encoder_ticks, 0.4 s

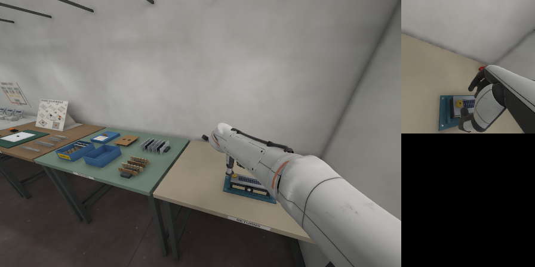R joints -22 -6 110 -62 71 58, 573 74 113, 6 -5 -100, 77 -64 8, 34, tips 21 29 163, 22 107 166, 8 61 105, -14 57 94, -30 55 84. Torso joints 279. Base. Camera 31 171 576, 88 14 -45, 15 -99 0
1797,1980,3300,1346,2861,2713,34,21,29,163,22,107,166,8,61,105,-14,57,94,-30,55,84,279,0,0,2048

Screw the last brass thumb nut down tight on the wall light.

1822,1886,3351,1401,2709,2601,54,21,15,176,21,120,178,8,62,105,-15,57,94,-30,56,84,279,0,0,2048
